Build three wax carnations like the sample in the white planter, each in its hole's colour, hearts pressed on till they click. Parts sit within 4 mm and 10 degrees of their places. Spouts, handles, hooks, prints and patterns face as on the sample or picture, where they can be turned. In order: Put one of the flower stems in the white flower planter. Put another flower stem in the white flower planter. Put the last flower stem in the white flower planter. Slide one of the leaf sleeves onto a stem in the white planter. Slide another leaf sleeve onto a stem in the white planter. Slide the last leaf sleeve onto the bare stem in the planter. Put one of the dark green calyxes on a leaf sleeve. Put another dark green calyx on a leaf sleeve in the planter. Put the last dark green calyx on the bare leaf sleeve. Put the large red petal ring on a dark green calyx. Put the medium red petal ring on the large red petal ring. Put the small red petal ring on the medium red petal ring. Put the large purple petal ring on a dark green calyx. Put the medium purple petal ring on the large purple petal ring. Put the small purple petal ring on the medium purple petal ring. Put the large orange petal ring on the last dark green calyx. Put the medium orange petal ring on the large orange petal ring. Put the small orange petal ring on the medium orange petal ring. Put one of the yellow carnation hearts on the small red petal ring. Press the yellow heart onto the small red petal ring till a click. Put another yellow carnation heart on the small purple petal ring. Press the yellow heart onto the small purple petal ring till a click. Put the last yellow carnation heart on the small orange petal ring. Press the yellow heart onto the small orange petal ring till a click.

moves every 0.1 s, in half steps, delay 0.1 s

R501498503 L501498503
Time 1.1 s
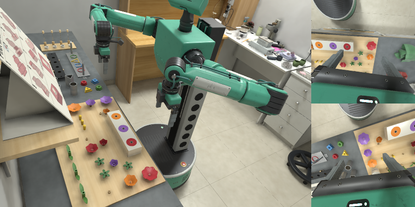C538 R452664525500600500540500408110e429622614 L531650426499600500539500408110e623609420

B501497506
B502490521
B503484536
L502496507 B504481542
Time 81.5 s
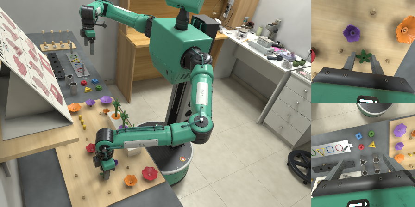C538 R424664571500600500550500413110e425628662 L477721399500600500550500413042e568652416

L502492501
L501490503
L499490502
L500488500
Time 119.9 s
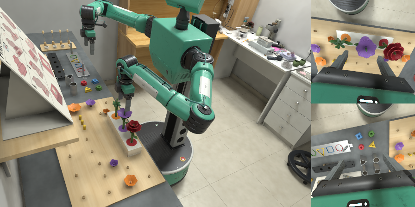C538 R424664571500600500550500413110e425628662 L487674465500600499545499411083e561637416

L425546575501522498500e399520534
L428564572502522501500
L430570571501522503500
L433570570499522502500
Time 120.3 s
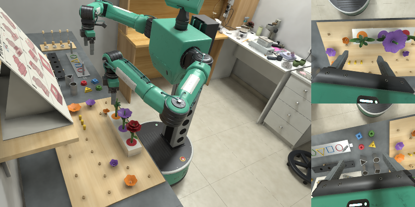C538 R423664571500600500550500413110e425628662 L469681483501600500529499404083e538640423

L430570571500524500500
L428570570502522501500
L428570570501520503500e429534562
L434568568501516503500e435530564
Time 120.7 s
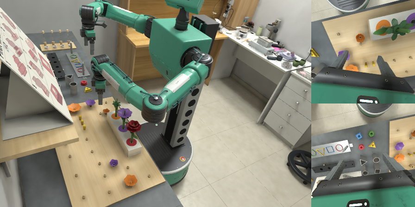C538 R423664571500600500550500413110e425628662 L454694496501600500514499401083e520648435

L437562563501512503500e441530566
L451550548499508502500
L470534530499504502500
L486518514
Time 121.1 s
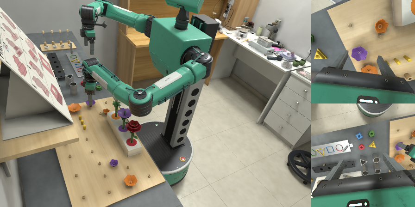C538 R423664571500600500550500413110e425628662 L438710512501600500502500400083e507654449

hold
hold
hold
hold
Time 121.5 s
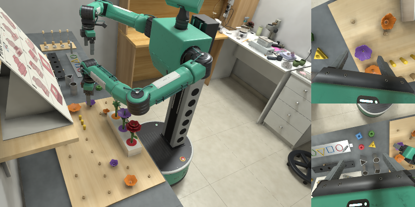C538 R423664571500600500550500413110e425628662 L436712514500600500502500400083e505655451

hold
hold
L503498497
hold
hold
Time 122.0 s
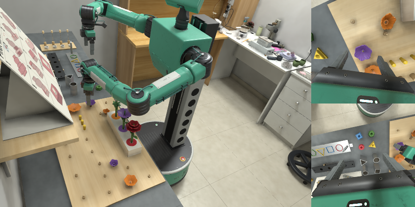C538 R423664571500600500550500413110e425628662 L436712513500600500502500400083e505655451

L502500501500502500475
L502512501
L502522501
L503524499
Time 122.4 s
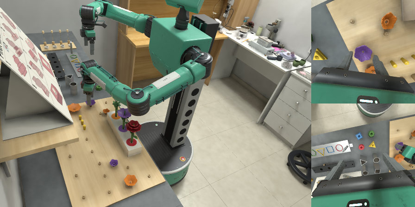C538 R423664571500600500550500413110e425628662 L436714514500600500501500400058e505656451

L503522499
L503514499
hold
hold
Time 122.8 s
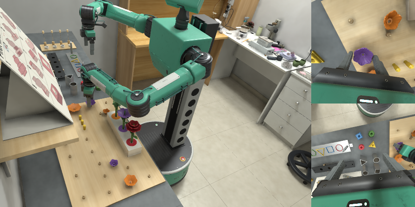C538 R423664571500600500550500413110e425628662 L436718514500600500501500400058e506659452

L503498499500502500493
hold
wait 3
L502494501
L502492501
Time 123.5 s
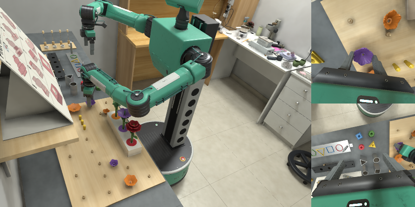C538 R423664571500600500550500413110e425628662 L436718513500600500500500400052e506659452

L504492499
L504492499
L503490499
L503490499
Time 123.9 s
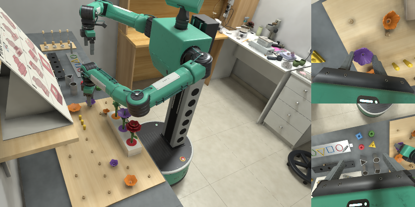C538 R423664571500600500550500413110e425628662 L436717514500600500500500400052e505658452

L503488499
L503484499
L503474499
L505458498
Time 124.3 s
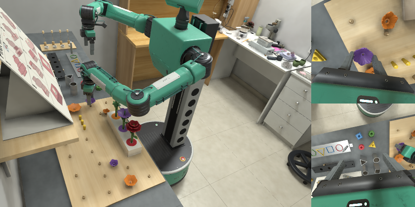C538 R423664571500600500550500413110e425628662 L436715513500600500500500400052e505657451

L513430488e504460482
L526406473
L546404453
L563416435
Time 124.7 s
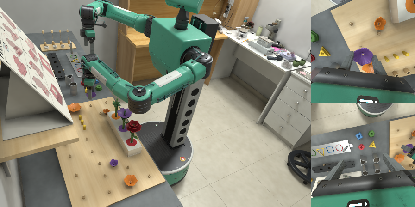C538 R423664571500600500550500413110e425628662 L439700511500600500500500400052e507649447

L575432420
L581442414
L583448410e592472433
L583448410
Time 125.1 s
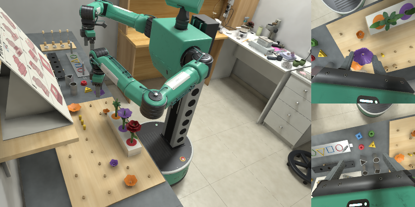C538 R423664571500600500550500413110e425628662 L452686497500600500500500400052e523642432

L585450411
L584454413
L581468414
L574484422
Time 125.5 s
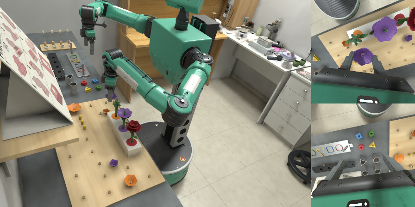C538 R423664571500600500550500413110e425628662 L472673475499600500500500400052e545637420

L550506448
L525522477e534502493
L509518493e511504498
L503506499e503502499
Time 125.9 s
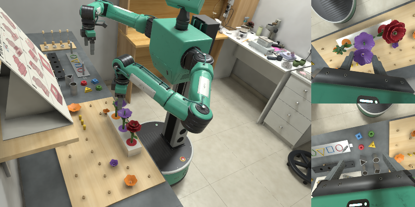C538 R424664570500600500550500413110e425628662 L484674463500600500500500400052e562637416

hold
hold
hold
hold
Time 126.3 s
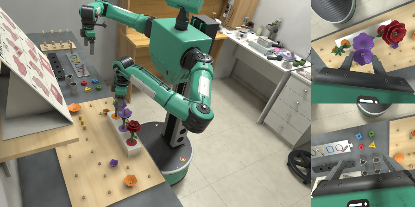C538 R423664571500600500550500413110e425628662 L484675463500600500500500400052e562637416

hold
L499498502
hold
L501498503
hold
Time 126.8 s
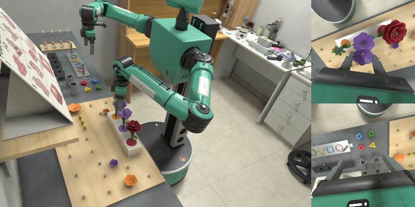C538 R424664571500600500550500413110e425628662 L484675463500600500500500400052e562637416

hold
L515500501
L525502502
L525504502
L521504501
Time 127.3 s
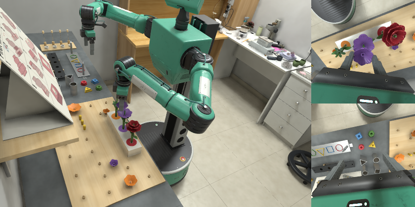C538 R423664571500600500550500413110e425628662 L485675463500600500500500400052e564637415

L515504501
L510504501
L506510502
L504516501
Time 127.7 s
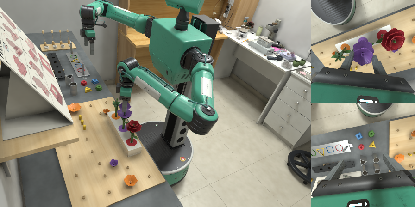C538 R424664571500600500550500413110e425628662 L489676463500600500500500400052e567638415

L502520501
L502524501
L502522501
L502516501
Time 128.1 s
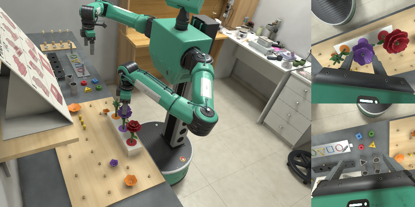C538 R424664571500600500550500413110e425628662 L489681464500600500500500400052e567640415

hold
hold
hold
L502500501500500500511
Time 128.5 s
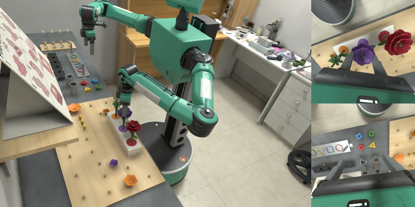C538 R424664571500600500550500413110e425628662 L489683464500600500500500400052e568641415

hold
hold
hold
L502488501
L503472499
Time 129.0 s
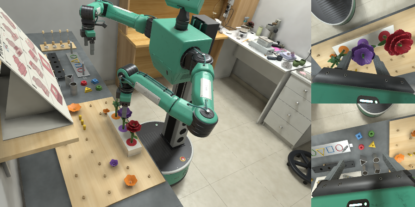C538 R424664571500600500550500413110e425628662 L489684463500600500500500400063e568641415

L500454483
L496442452
L494466421500502500500
L493520400500504500500
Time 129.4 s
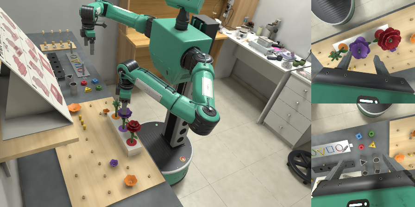C538 R423664571500600500550500413110e425628662 L489675458500600500500500400063e569638415

L492558391e537518498
L492572391500502500500e532516499
L492580397499504502500
L492586404
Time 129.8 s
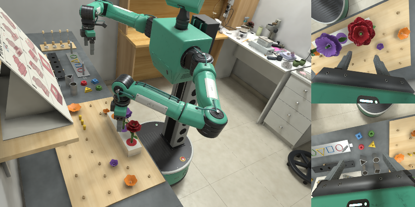C538 R424664570500600500550500413110e425628662 L487684435500600501498501400063e577640414

L493594419498502499500
L494602440498502499500
L496592464499502502500
L501564485
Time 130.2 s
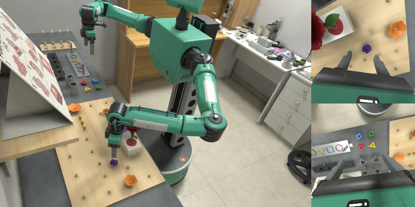C538 R424664570500600500550500413110e425628662 L485705417501600501496501400063e578647415

L503536497
L501512503
hold
hold
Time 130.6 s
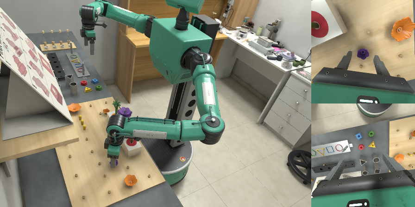C538 R424664571500600500550500413110e425628662 L485715414500600501496501400063e578650415

hold
hold
L498510499500502500481e489498500
L498520499
L500522500
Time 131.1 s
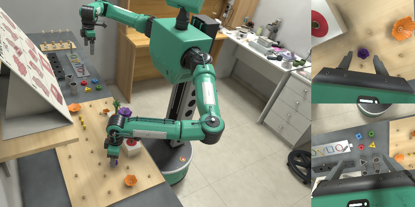C538 R424664571500600500550500413110e425628662 L485716414500600500495500400048e578650415

L500518500
L499510502
L501502503
hold
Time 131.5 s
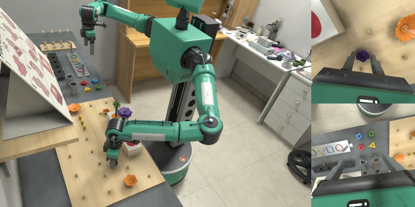C538 R424664570500600500550500413110e425628662 L484720414500600501495501400044e577651416

hold
hold
L502498501500500500493
hold
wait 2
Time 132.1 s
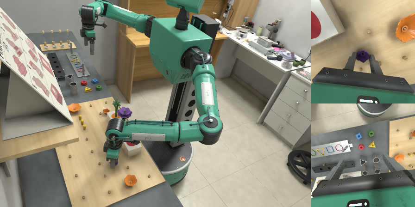C538 R424664571500600500550500413110e425628662 L485720414500600501495501400037e577651416

L501494503
L501482503
L500464500
L500434500
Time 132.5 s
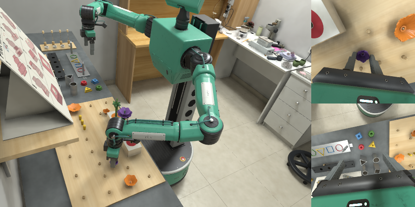C538 R424664570500600500550500413110e425628662 L485718414500600501495501400037e577651415

L501408504500502500500
L503392516
L503386529500502500500e495464496
L503392552500502500500e486464497
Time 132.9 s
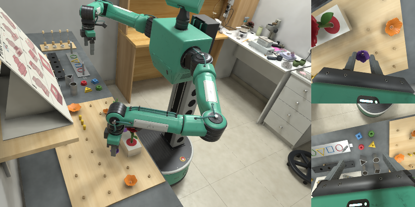C538 R424664570500600500550500413110e425628662 L485697416500600501494500400037e578645415

L504404573500504500500e484470498
L504422591
L506438604501502498500
L505450612501502498500
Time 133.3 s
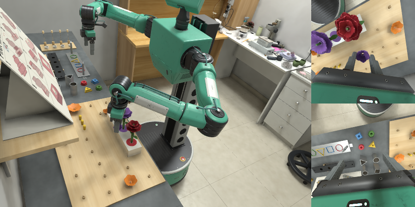C538 R424664571500600500550500413110e425628662 L485679430499600500492500400037e576639414

L506460615
L506476608502502501500
L506494598e458492506
L504512565e471500505
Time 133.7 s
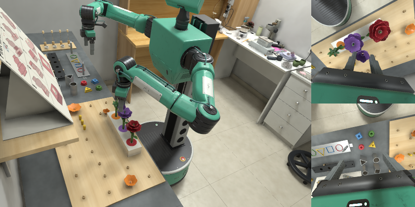C538 R424664571500600500550500413110e425628662 L486670457499600500490500401037e568636415

L502522530
L501518509
L502506501500502500500
hold
